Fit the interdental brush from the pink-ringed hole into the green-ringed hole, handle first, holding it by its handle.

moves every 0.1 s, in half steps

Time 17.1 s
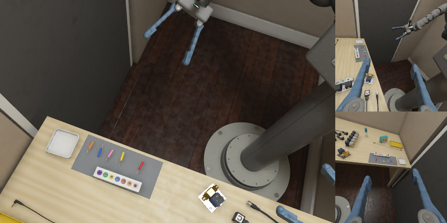C566 R510667369449552432415458531124e574574464 L583648271446537576577487562124e680679223

R500500500500500500497
R498504501496502500500
R496508502492506501488
R491518499483514501500
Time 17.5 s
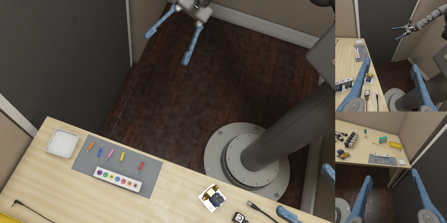C566 R510668369448550431415459534113e574576465 L583648271446537576577487562124e680679223

R487528495474522500485
R483534485467528499500
R480538478464532498492
R478536468465536495500
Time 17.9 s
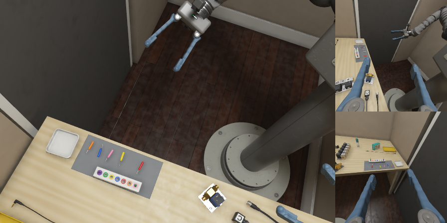C566 R507673366438538432422468553096e569588468 L583648271446537576577487562124e680679223

R477538460466538492492
R476534447470538491500
R476534438471540488491
R474534428474540485500
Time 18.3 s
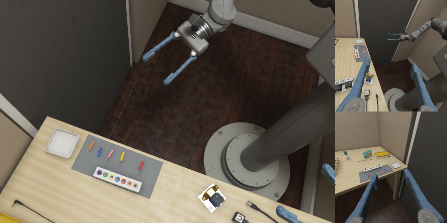C566 R503679358425531441435483574079e562615469 L583648271446537576577487562124e680679223

R475534419477540481492
R473532409478540479500
R475530400482540477491
R477528393483540475500e468692346
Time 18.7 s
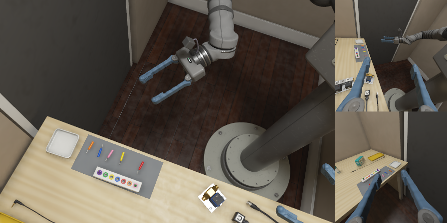C566 R498685343417534455453500588062e560654458 L583648271446537576577487562124e680679223

R478528386487538473492
R478528381488538472500
R480528378491538469492
R481528378493538468500
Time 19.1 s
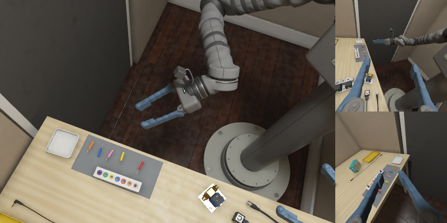C566 R494689323415545471474512596047e554678428 L583648271446538576577487562124e680679223

R482526380494536466491e462530299
R486528382498536464500e465504309
R485528387500534463492e471484317
R489532390502534464500e481472324
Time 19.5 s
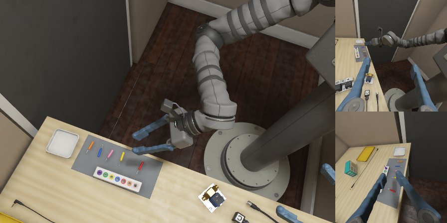C566 R491694304422562488497516599030e548681395 L583648271446538576577487562124e680679223

R489532396504532464496e490462335
R493536405504532464500e498456345
R496538417506530463500
R499542431508528462500
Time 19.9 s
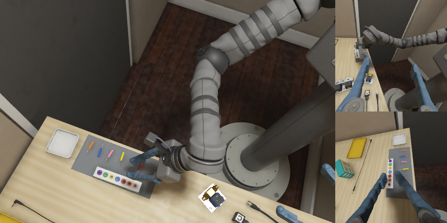C566 R490700288436577504519511597026e547674368 L583648271446538576577487562124e680679223

R504546446511526463500
R504542464511522469500
R507534480508516477500
R503522492505510487500
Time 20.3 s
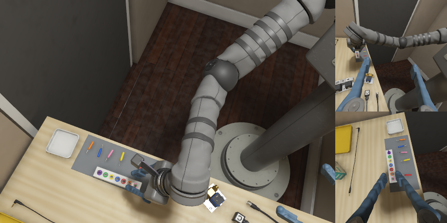C566 R491707282451586516532501595026e550666350 L583648271446537576577487562124e680679223

R502514499
R500508500
hold
hold
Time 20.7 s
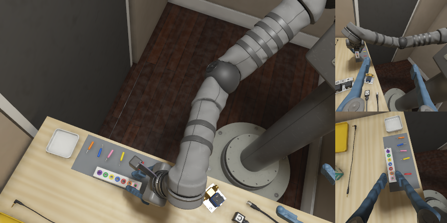C566 R491708282453587517533500594026e551665348 L583648271446537576577487562124e680679223

R500502500
hold
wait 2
R496510502500498500490
R494524502500496500500
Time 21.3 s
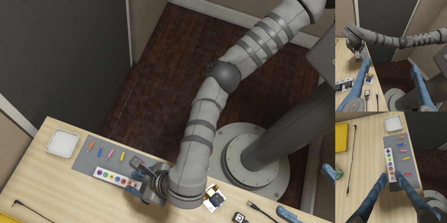C566 R491709282453586517533500594026e551666348 L583648271446537576577487562124e680679223

R494540502
R498548501
R500546500e514518503
R501540502
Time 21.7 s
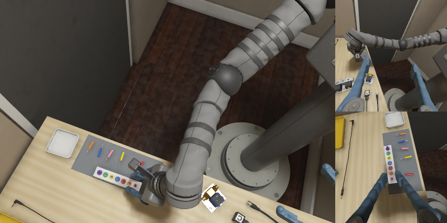C566 R490716282453587516532500595026e553669348 L583648271446537576577487562124e680679223

R500528500
R500520500
R500510500
hold
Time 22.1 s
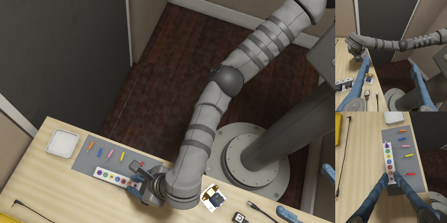C566 R490720282453587516532500595016e554670348 L583648271446537576577487562124e680679223

Re506506500
R500500500500500500484
hold
hold
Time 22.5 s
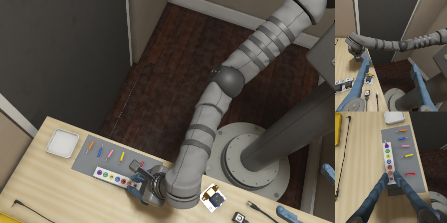C566 R490720282453587516532500595016e555671348 L583648271446537576577487562124e680679223

hold
hold
hold
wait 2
R500494500
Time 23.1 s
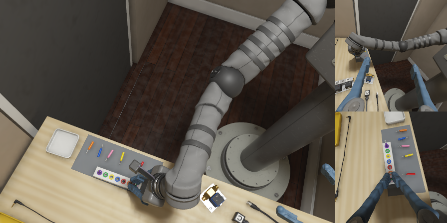C566 R490720282453587516532500595005e555671348 L583648271446537576577487562124e680679223

R500486500
R500476500
R498472501
R486474504
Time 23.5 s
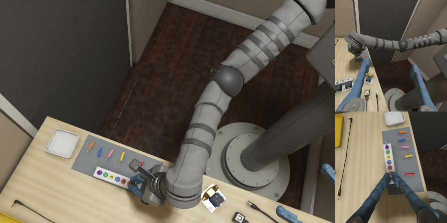C566 R490717282452587516532500595005e554670348 L583648271446537576577487562124e680679223

R470480511
R438486522
R411490531
R397494534e485470491
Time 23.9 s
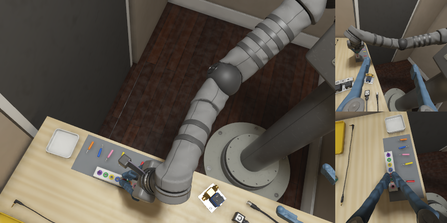C566 R482714285453587516532499595005e552666348 L583648271446537576577487562124e680679223

R401498533
R424504525
R449508517
R473510507e503496492
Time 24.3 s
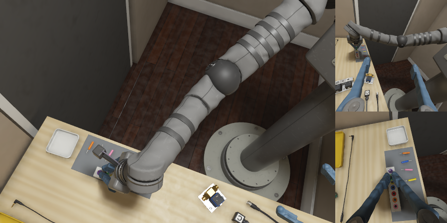C566 R468714290453587516532500595005e550661345 L583648271446537576577487562124e680679223

R488512503e510504492
R496510500
R498508501
R500504500
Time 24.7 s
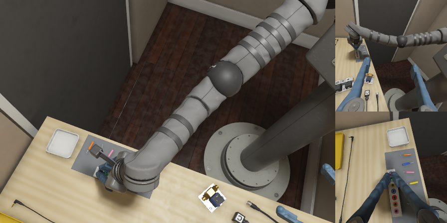C566 R466716290453587516532500595005e551661344 L583648271446537576577487562124e680679223

hold
hold
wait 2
R500502500
R502504499
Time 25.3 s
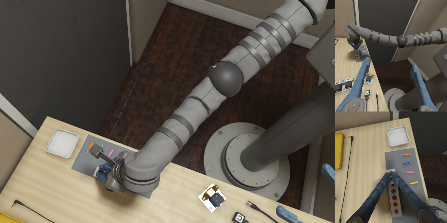C566 R466716290453587516532500595005e551661344 L583648271446537576577487562124e680679223

R502506499
R502508499
R500510500
R500512500
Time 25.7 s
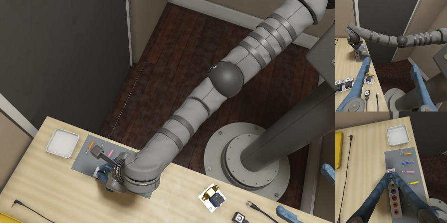C566 R467717290453587516532500595005e551662344 L583648271446537576577487562124e680679223

R500514500
R500514500
R500512500
R500508500
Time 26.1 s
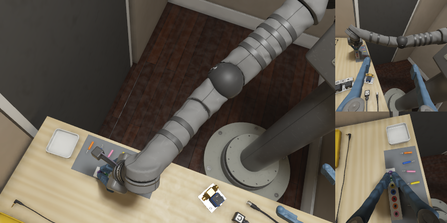C566 R467720290453587516532500595005e552662344 L583648271446537576577487562124e680679223

hold
hold
R500502500500500500510
hold
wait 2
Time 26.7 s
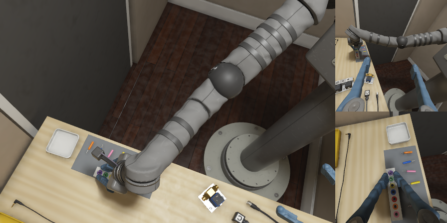C566 R467720290452587516532500595016e552662343 L583648271446537576577487562124e680679223

R500498500
R500488500
R500474500
R498452501
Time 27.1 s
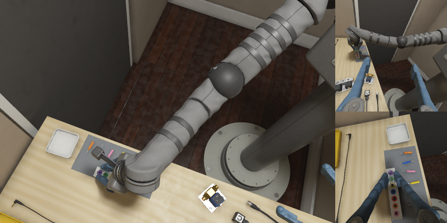C566 R467718290452587516532500595016e552662344 L583648271446537576577487562124e680679223

R500434500500500500519
R507416497
R519406494500500500539e479484513
R531408491
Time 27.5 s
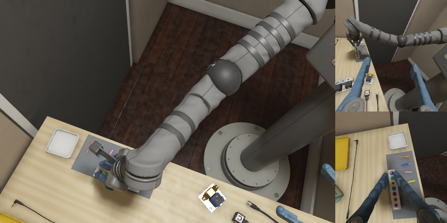C566 R468706290452586515531501595021e549661345 L583648271446537576577487562124e680679223

R538418488500500500539
R538436488
R532454489501500497500
R519474494
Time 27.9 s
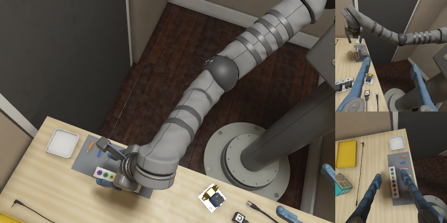C566 R474694288452586515531501595060e547659347 L583648271446537576577487562124e680679223

hold
hold
hold
hold
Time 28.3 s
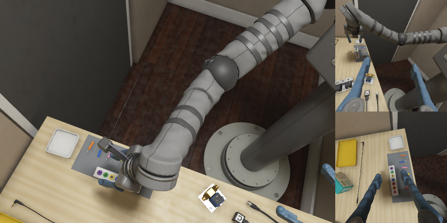C566 R475692288453587516531500595060e547658347 L583648271446537576577487562124e680679223

hold
hold
hold
hold
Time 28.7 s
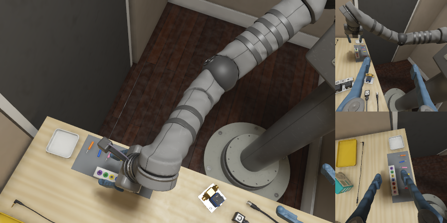C566 R475692288453587516531500595060e547658346 L583648271446537576577487562124e680679223

hold
hold
hold
hold
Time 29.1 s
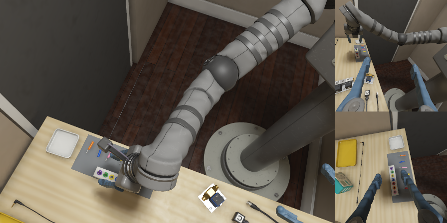C566 R475692288453587516531500595060e547658346 L583648271446537576577487562124e680679223

done
